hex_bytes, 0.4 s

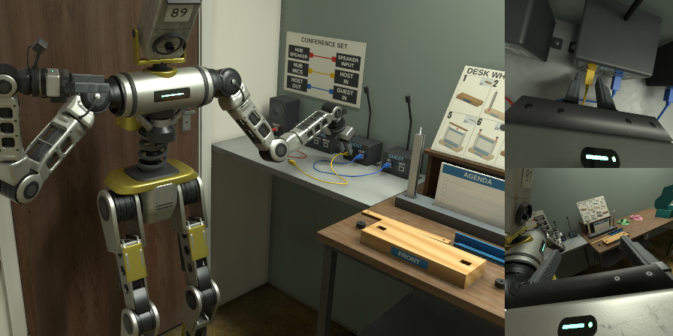R -346 283 1283, 94 7 33, 34 -4 -94, 110. L 391 684 2056, 40 83 38, 70 -1 -71, 26. Base. Camera 737, 1 35 94, 100 -3 0

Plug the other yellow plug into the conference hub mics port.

8008008008008008000007077596078C88695D3C3C800800800
